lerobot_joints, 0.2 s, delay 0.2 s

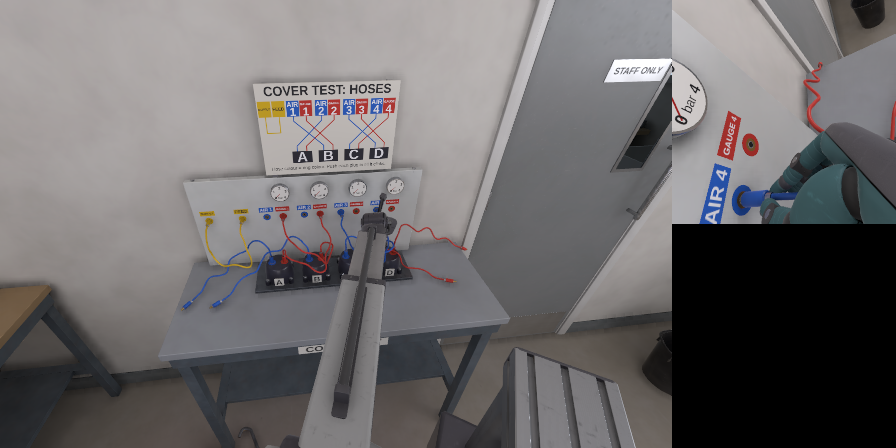R joints 76 88 168 -12 -33 119, 253 -824 1066, 66 -68 -33, -73 -47 -50, 10, tips 21 40 121, 21 58 122, 4 74 123, -12 74 119, -27 76 107. Torso joints 699. Base. Head -64 35. Camera -11 92 1696, 36 -74 -58, -90 -43 0
{"j1.pos": 75.9, "j2.pos": 87.8, "j3.pos": 168.4, "j4.pos": -12.2, "j5.pos": -32.9, "j6.pos": 118.7, "grip.pos": 11, "thumb_x.pos": 21.4, "thumb_y.pos": 40.3, "thumb_z.pos": 121.1, "index_x.pos": 20.8, "index_y.pos": 57.5, "index_z.pos": 121.6, "middle_x.pos": 4.1, "middle_y.pos": 73.9, "middle_z.pos": 122.6, "ring_x.pos": -11.9, "ring_y.pos": 74.1, "ring_z.pos": 119.0, "little_x.pos": -27.3, "little_y.pos": 76.1, "little_z.pos": 107.4, "t1.pos": 698.8, "forward.pos": 0.0, "left.pos": 0.0, "turn_left.pos": 0.0, "pan.pos": -64.3, "tilt.pos": 35.2}

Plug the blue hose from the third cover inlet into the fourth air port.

{"j1.pos": 75.5, "j2.pos": 87.8, "j3.pos": 179.4, "j4.pos": -12.7, "j5.pos": -32.7, "j6.pos": 119.4, "grip.pos": 0, "thumb_x.pos": 22.3, "thumb_y.pos": 60.5, "thumb_z.pos": 112.7, "index_x.pos": 19.6, "index_y.pos": 37.0, "index_z.pos": 113.1, "middle_x.pos": 4.2, "middle_y.pos": 73.2, "middle_z.pos": 122.2, "ring_x.pos": -12.0, "ring_y.pos": 74.3, "ring_z.pos": 119.1, "little_x.pos": -27.2, "little_y.pos": 76.1, "little_z.pos": 107.6, "t1.pos": 698.8, "forward.pos": 0.0, "left.pos": 0.0, "turn_left.pos": 0.0, "pan.pos": -64.3, "tilt.pos": 35.2}
